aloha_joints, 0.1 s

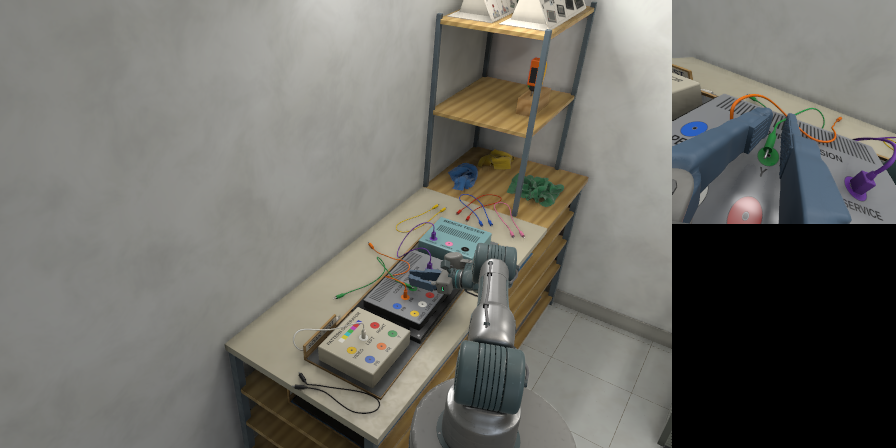R joints 88 89 52 90 73 41, 289 -719 110, 96 -17 -23, -17 -99 0, 16. Torso joints 337. Base. Camera 83 805 1325, 25 -80 -55, -96 -29 -2
[1.541, 1.546, 0.908, 1.578, 1.266, 0.711, 0.18, 0.337, 0.000, 0.000, 0.000]

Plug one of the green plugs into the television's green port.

[1.537, 1.545, 0.907, 1.579, 1.265, 0.713, 0.18, 0.337, 0.000, 0.000, -0.001]
